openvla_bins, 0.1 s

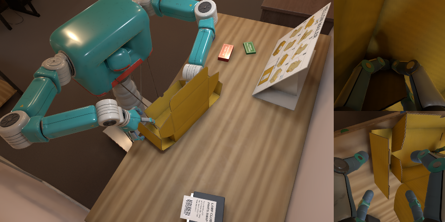R -101 56 916, 39 23 89, 92 -21 -35, 85, tips 0 -49 123, 49 0 123, 0 49 123, -49 0 123. L 146 -26 1102, 19 59 78, -88 45 -12, 4, tips 0 7 123, 6 0 121, 0 -10 122, -7 0 123. Base. Camera 939, -12 -54 -83

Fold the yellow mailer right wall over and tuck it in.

119 130 132 135 135 123 172 128 128 128 128 128 128 128 128 128 128 128 128 128 128 128 128 128 128 0 128 128 128 128 128 128 128 128 128 128 128 128 128 128 128
